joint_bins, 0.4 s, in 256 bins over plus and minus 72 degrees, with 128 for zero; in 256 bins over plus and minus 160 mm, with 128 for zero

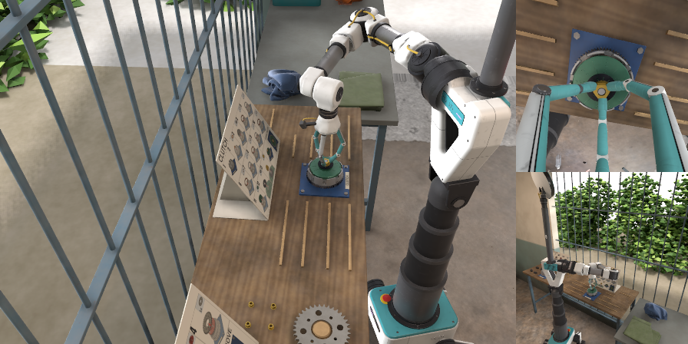R joints 44 83 -59 131 -104 82 -7, 294 -302 97, 0 0 -100, -57 -82 0, 18, tips 0 -16 198, 13 8 198, -13 9 198. Torso joints 462. Base. Camera 683 931 1257, -9 -72 -68, -98 17 -5

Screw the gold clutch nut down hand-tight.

130 128 126 128 128 128 211 5 128 128 128 128 128 128 128 128 128 127 128 128 128
